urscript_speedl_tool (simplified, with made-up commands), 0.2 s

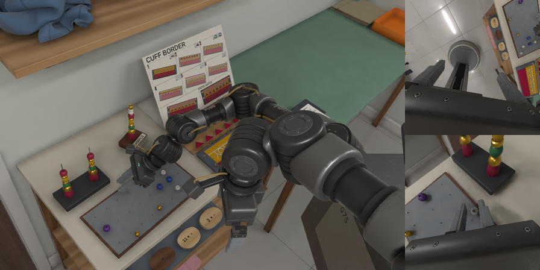R -148 1014 697, -67 71 -20, -28 0 96, 25. L 121 614 360, 0 100 0, -9 0 100, 110. Base. Camera 1060, 9 73 68, 99 -12 0

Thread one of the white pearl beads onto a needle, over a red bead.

right: speedl(in_tool([-0.046, 0.002, 0.045, 0.00, 0.00, 0.00]), a=5)
right: rq_move(197)
left: speedl(in_tool([0.000, 0.000, 0.000, 0.00, 0.00, 0.00]), a=5)
left: rq_move(0)
set_base([0.000, 0.000, 0.00])
